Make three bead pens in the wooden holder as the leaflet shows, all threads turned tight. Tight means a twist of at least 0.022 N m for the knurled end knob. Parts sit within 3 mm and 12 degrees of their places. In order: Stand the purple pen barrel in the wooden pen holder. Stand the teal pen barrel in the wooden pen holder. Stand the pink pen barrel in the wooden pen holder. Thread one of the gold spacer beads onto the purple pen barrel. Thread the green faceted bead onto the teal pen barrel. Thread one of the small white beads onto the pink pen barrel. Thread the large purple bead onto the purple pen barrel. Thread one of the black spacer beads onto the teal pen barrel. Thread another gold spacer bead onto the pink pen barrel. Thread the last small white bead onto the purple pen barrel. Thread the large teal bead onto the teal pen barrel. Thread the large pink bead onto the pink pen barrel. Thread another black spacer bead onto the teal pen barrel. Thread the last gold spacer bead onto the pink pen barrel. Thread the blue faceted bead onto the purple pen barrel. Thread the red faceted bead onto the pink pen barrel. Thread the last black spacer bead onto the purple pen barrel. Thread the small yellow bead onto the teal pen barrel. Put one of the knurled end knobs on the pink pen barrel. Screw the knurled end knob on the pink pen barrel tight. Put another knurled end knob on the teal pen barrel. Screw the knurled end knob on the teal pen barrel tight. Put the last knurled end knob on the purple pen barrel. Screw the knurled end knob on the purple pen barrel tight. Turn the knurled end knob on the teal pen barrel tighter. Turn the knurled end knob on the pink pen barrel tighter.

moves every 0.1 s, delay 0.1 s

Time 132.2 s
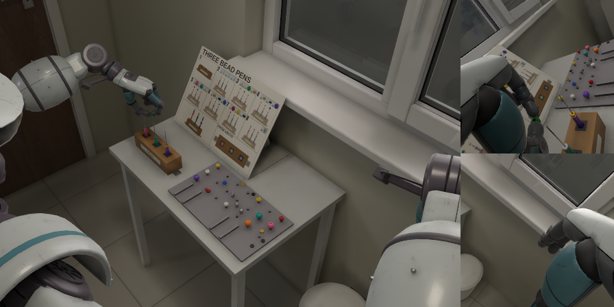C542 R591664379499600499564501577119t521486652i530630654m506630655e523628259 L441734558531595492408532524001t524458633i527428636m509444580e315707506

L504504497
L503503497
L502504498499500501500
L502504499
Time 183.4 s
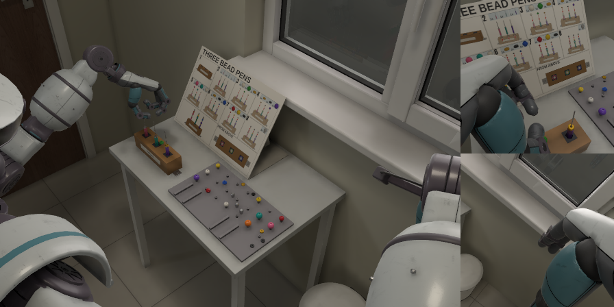C542 R591664379499600499564501577119t521486652i530630654m506630655e523628259 L442736557518590461413496451006t524461633i526423635m509446593e338735493

L506495503506519500500
L506494502506519500500
L506494502506519501500
L506495502507519501500
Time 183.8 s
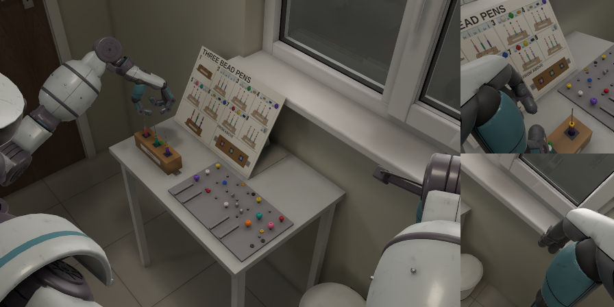C542 R591664379499600499564501577119t521486652i530630654m506630655e523629259 L444734558508593465403499476009t524462633i526421635m509446593e344729499

L506496502506519500500
L506497502506519500500
L505498501506518499500
L505500500506518498500
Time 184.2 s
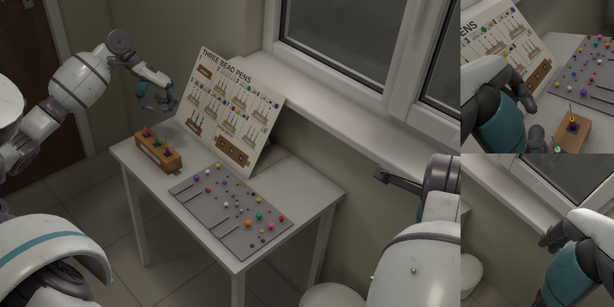C542 R591664379499600499564501577119t521486652i530630654m506630655e523629259 L446733560499596473400500503009t524462633i526421635m509446593e350723504

L504503499505519497500
L504503500505519496500
L504504500505519497500
L504503499505519497500
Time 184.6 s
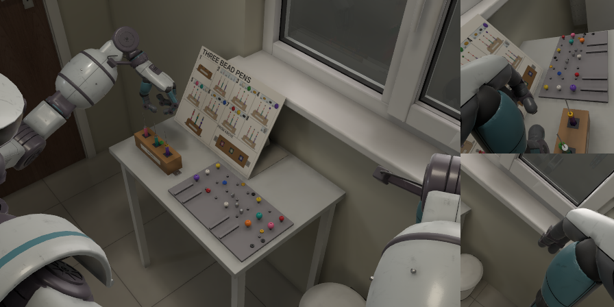C542 R591664379499600499564501577119t521486652i530630654m506630655e523628259 L448734560498598481404503529009t524462633i526421635m509446593e354720506

L504504499505519497500
L504503500505519496500
L503507499505519496500e501487508
L502510499505518496500e498488507
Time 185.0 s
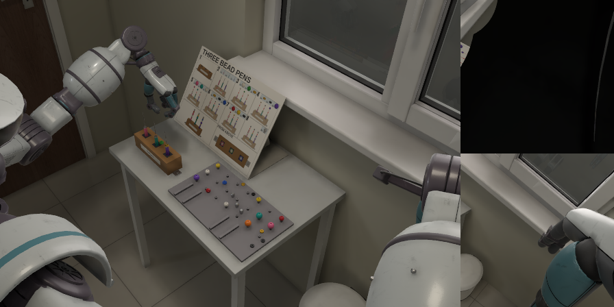C542 R591664379499600499564501577119t521486652i530630654m506630655e523628259 L450735560499599488416505554009t524462633i526421635m509446593e359717508

L498523497505517497500
L496539494504516496500
L495544494502513497500
L495536495501508498500
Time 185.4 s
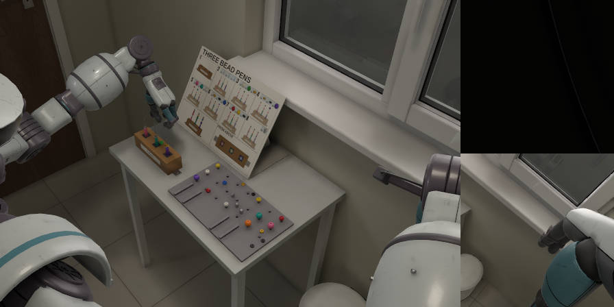C542 R591664379499600499564501577119t521486652i530630654m506630655e523628259 L449744559501600495430505571009t524462633i526421635m509446593e358716509

L496521498501504499500
hold
hold
hold
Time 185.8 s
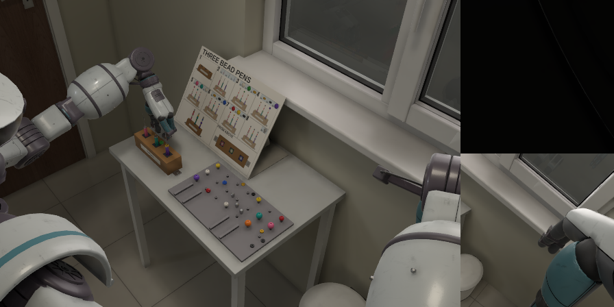C542 R591664379499600499564501577119t521486652i530630654m506630655e523628259 L448755557503600495436506576009t524462633i526421635m509446593e357720507

hold
L501500500e494494505
Le487485510
Le483478513
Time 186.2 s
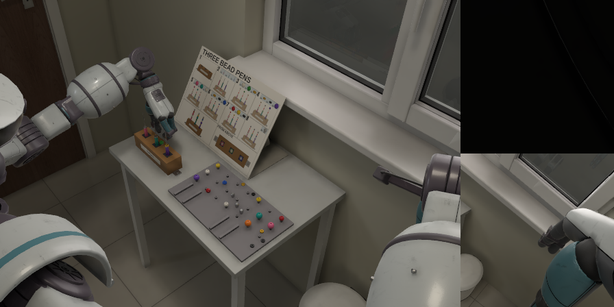C542 R591664379499600499564501577119t521486652i530630654m506630655e523629259 L448755557503600496436505576009t524462633i526421635m509446593e356719507

Le483476513
Le484476512
Le486476512
L499500500e487476511
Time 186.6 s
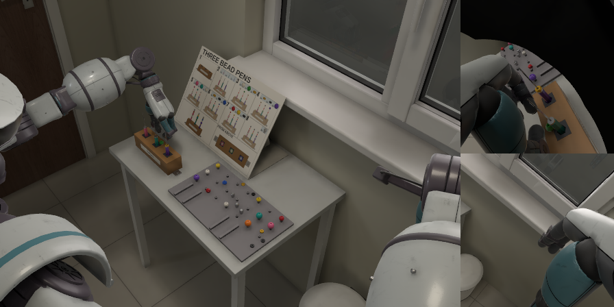C542 R591664379499600499564501577119t521486652i530630654m506630655e523628259 L448754557502600496436505577009t524462633i526421635m509446593e350710513

Le489476511
Le491475511
Le492474510
Le494475509
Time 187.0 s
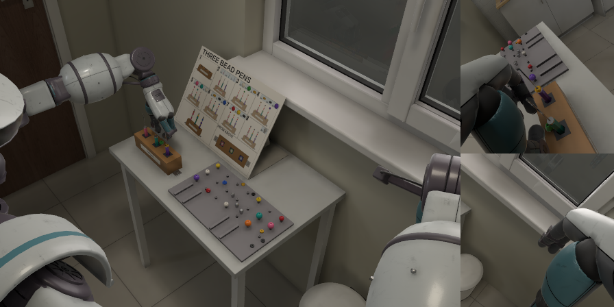C542 R591664379499600499564501577119t521486652i530630654m506630655e523629259 L448755557503600496436505577009t524462633i526421635m509446593e345699517

L500500500e495475509
Le496475508
Le497475508
Le499475507
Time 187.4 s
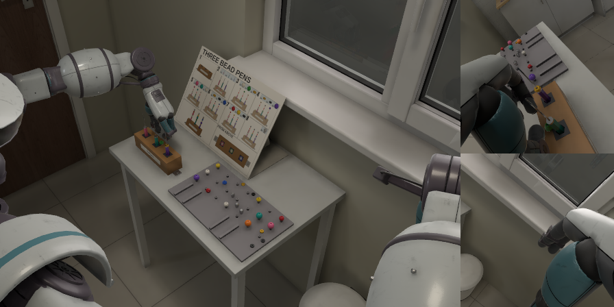C542 R591664379499600499564501577119t521486652i530630654m506630655e523629259 L448755557503600496436505577009t524462633i526421635m509446593e343689521

Le500476507
Le500479505
L499500500
hold
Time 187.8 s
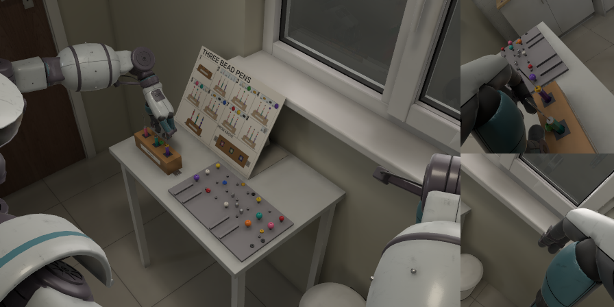C542 R591664379499600499564501577119t521486652i530630654m506630655e523628259 L448755557503600496436505576009t524462633i526421635m509446593e343679523

hold
hold
L502507500499501502500
L503515499498501504500
L502518498497502504500
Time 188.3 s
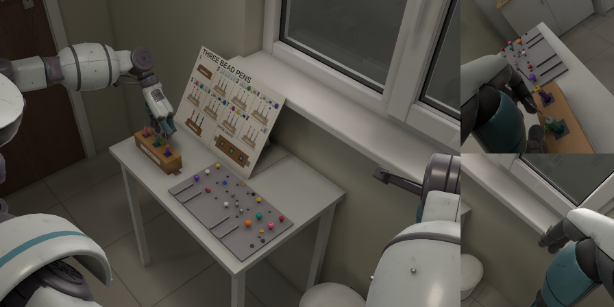C542 R591664379499600499564501577119t521486652i530630654m506630655e523628259 L448755557503600495436505577009t524462633i526421635m509446593e344679523

L499516498
L498512497
L497509497e499500500
L498504499
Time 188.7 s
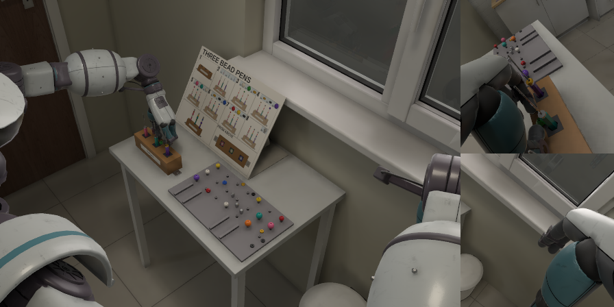C542 R591664379499600499564502577119t521486652i530630654m506630655e523628259 L448762556499600492437505578009t524462633i526421635m509446593e348682523

hold
hold
Lt500495500i500503500
Lt500494500i500505500
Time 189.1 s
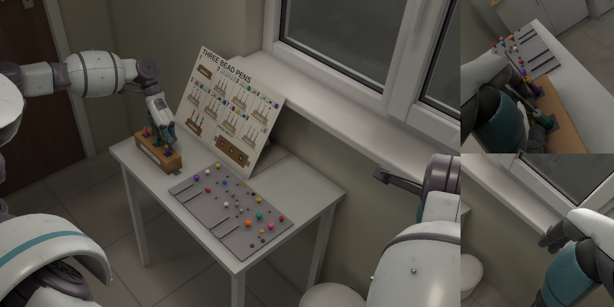C542 R591664379499600499564501577119t521486652i530630654m506630655e523628259 L447763556499600492437505578009t524462633i526421635m509446593e348682523

hold
Lt500497500i501505500
Li501505500
Lt500498500i501505500
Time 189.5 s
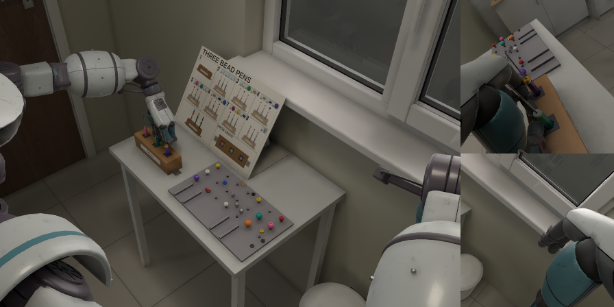C542 R591664379499600499564501577119t521486652i530630654m506630655e523628259 L447763556499600492437505578001t524457633i527426635m509446593e348682523

Lt500501499i500501499m500500499
Lt500498498i500502498m500500497
Lt501498498m500501496
Lt501496499i501503499m500500496
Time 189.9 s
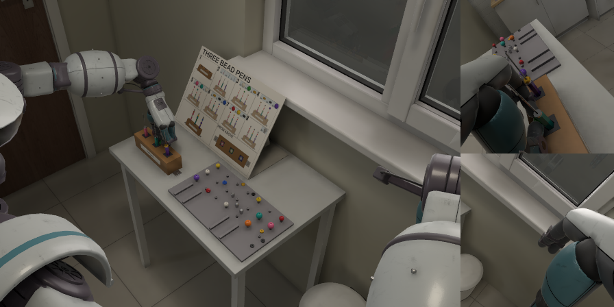C542 R591664379499600499564501577119t521486652i530630654m506630655e523628259 L447763556499600492437505578000t524458633i527428635m509446592e348682523

Lm500500496
Lm500500496
Lt500497499i500503499m500500496
Lm500500496
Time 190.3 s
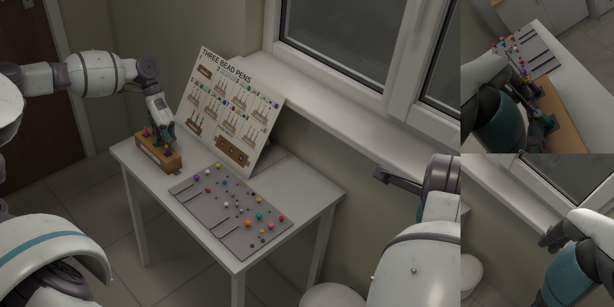C542 R591664379499600499564501577119t521486652i530630654m506630655e523628259 L447763556499600492437505578000t524457633i527428635m509446587e348682523

Lm500500497
L501500500m500499497
L502498501t500498499i500502499m500499499
L503497503m500499501
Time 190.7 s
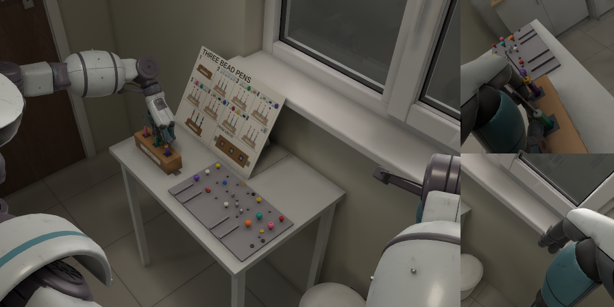C542 R591664379499600499564501577119t521486652i530630654m506630655e523628259 L447763556499600492437505578000t524457633i527428635m509446582e348682523

L504496504m500500502
L504497503m500500502
hold
hold
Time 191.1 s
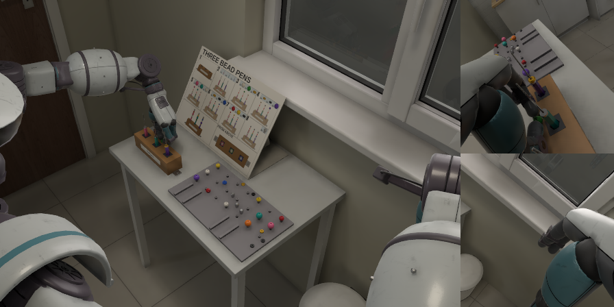C542 R591664379499600499564501577119t521486652i530630654m506630655e523628259 L449762557499600492437505578000t524457633i527428635m509445583e350682523

L500500501
hold
hold
L501492501
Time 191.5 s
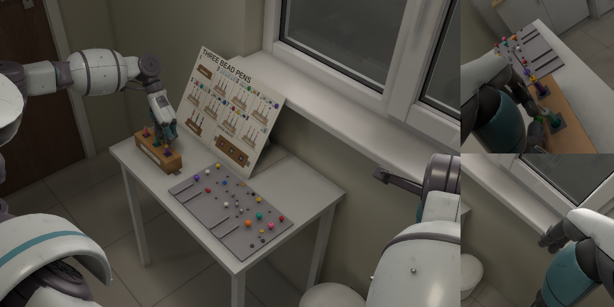C542 R591664379499600499564501577119t521486652i530630654m506630655e523628259 L449761558499600492437505578000t524457633i527428635m509445584e350682523

L501483502
L502475503500498501500
L501473503500496501500
L501469504499492501500e491484503
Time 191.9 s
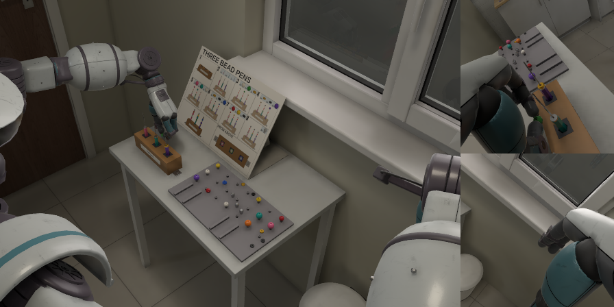C542 R591664379499600499564501577119t521486652i530630654m506630655e523628259 L450754558498600492436505577000t524457633i527428635m509445584e349679524

L501467503499489501500
L501467503499485502500
L499470501499483502500
L496477501499483502500
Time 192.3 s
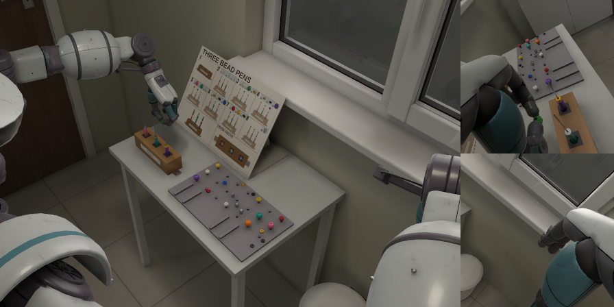C542 R591664379499600499564501577119t521486652i530630654m506630655e523628259 L450741560497600491423503564000t524457633i527428635m509445584e344673525

L494484500499483501500
L494489499499482501500t501497499i501503499e474490497
L494489500499482501500e475487497
L492491499499482501500t501496499m500500499e475490496
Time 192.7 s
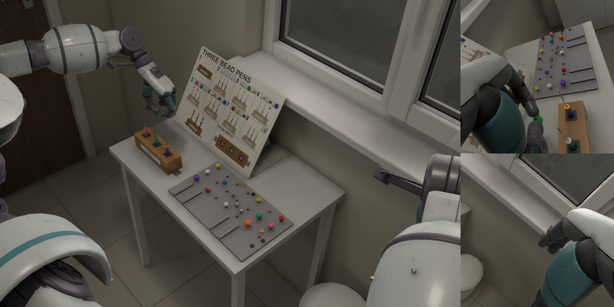C542 R591664379499600499564501577119t521486652i530630654m506630655e523628259 L448735559497599490410502543000t524457633i527428635m509445584e335669524

L491494498499482501500i500504498m500500498
L490498498499482501500m500500497
L490501498499483501500
L492502498499487501500m500499498
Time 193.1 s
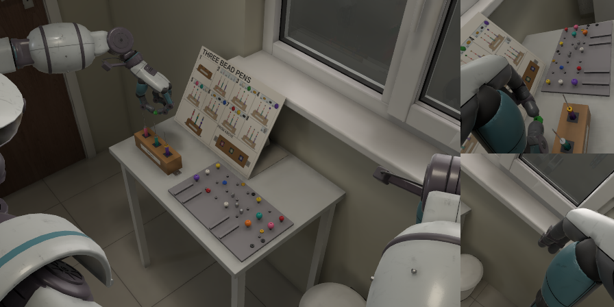C542 R591664379499600499564501577119t521486652i530630654m506630655e523628259 L444733559498599488402500519000t524457634i527428636m509445582e325666522

L494501499499491500500
L497500500500495500500
Lt500497498i500503499
Lm500501502
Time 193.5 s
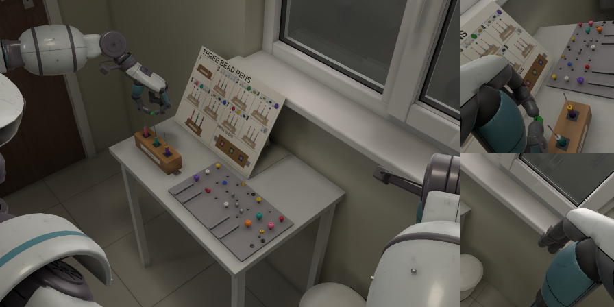C542 R591664379499600499564501577119t521486652i530630654m506630655e523628259 L442733558499599486400500508001t524457634i527428636m509444580e319665520

Lm500501503
L500501500m500501504
L500502499
L500504498
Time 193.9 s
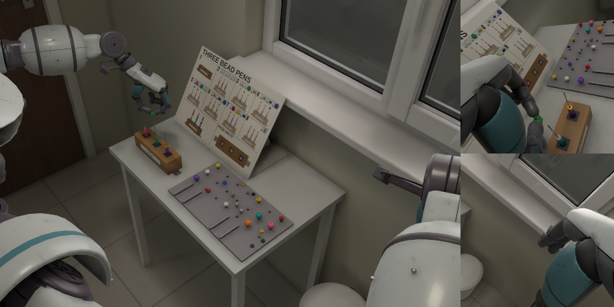C542 R591664379499600499564501577119t521486652i530630654m506630655e523628259 L442733558499599487400500508000t524457633i527428636m509445583e319665520

L500506497
L500506497500500499500
L500506497
L500505497
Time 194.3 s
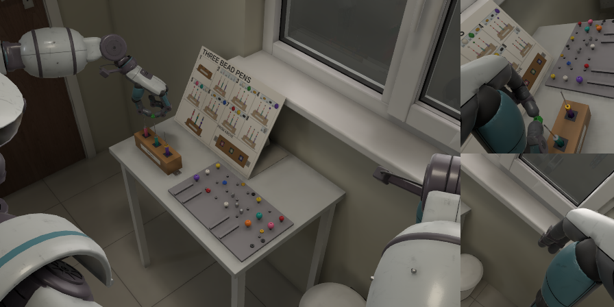C542 R591664379499600499564501577119t521486652i530630654m506630655e523628259 L442735557499599487400500508000t524457633i527428636m509445584e319666520

L500505498
L500505499
L500504500
L500503500
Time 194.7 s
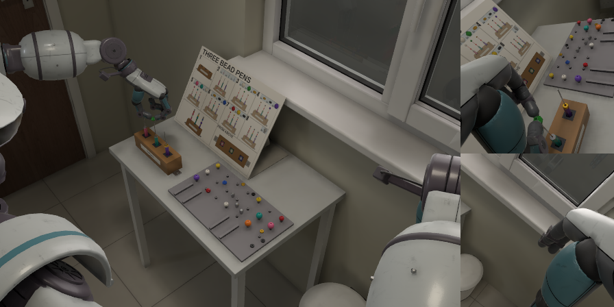C542 R591664379499600499564501577119t521486652i530630654m506630655e523628259 L442737557499599487400501508000t524457633i527428636m509445584e318667520

L500502500
hold
L500501500
L500502500
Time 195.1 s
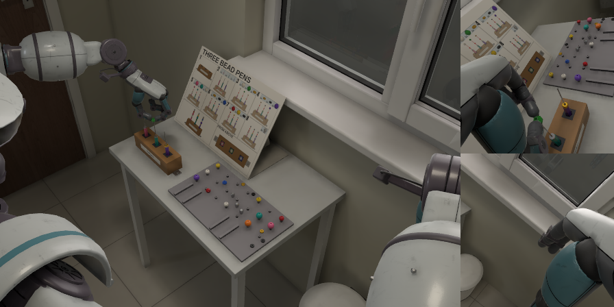C542 R591664379499600499564501577119t521486652i530630654m506630655e523628259 L442738557500599487400501508000t524457633i527428636m509445584e318667520

hold
L500502500
L500502500
L500503500
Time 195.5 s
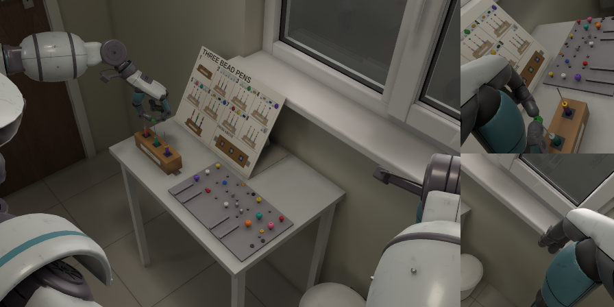C542 R591664379499600499564501577119t521486652i530630654m506630655e523628259 L442739557500599487400501508000t524457633i527428636m509445584e318667520

L500503500e501498501
L500503500e501498501
L500502500e500499500
hold
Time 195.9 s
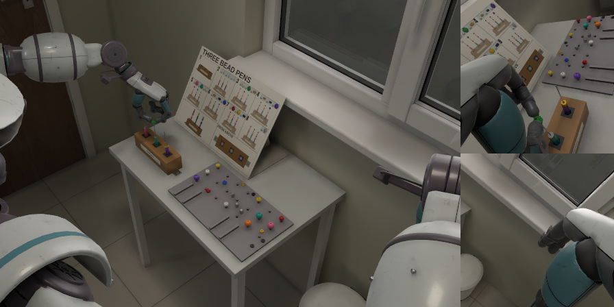C542 R591664379499600499564501577119t521486652i530630654m506630655e523629259 L442740557499599487400501508000t524457633i527428636m509445584e319667520

hold
hold
L500508500
L500516500499500500500
L500523500
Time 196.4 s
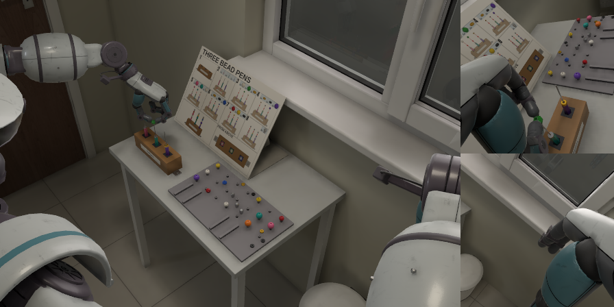C542 R591664379499600499564501577119t521486652i530630654m506630655e523628259 L442741557500599487400501508000t524457633i527428636m509445584e319667520

L500523501
L500522500
L500519500t500498500i500502499e503505500
L500512500t500499500i500501500e501502500
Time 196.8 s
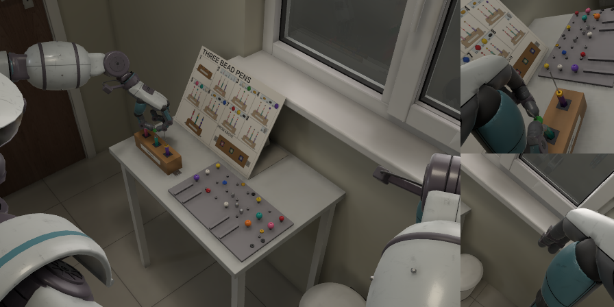C542 R591664379499600499564501577119t521486652i530630654m506630655e523628259 L442750557499599486400501508000t524457633i527428636m509445584e320671520

Lt500501500i500499500
hold
Lt500502500i500498500
Lt500504500i499496500m500500503
